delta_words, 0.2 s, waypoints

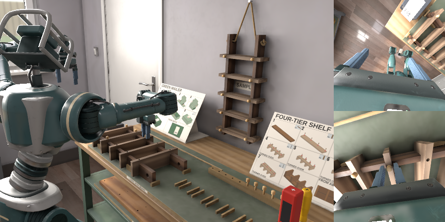R -106 548 1421, 1 100 0, 62 0 -79, 25. L -525 288 1535, 0 100 0, 88 0 -48, 110. Base. Camera 643, 0 28 96, 100 0 0

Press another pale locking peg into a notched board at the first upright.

R up 3 tipaway 0 open 4 L up 1 B500500500
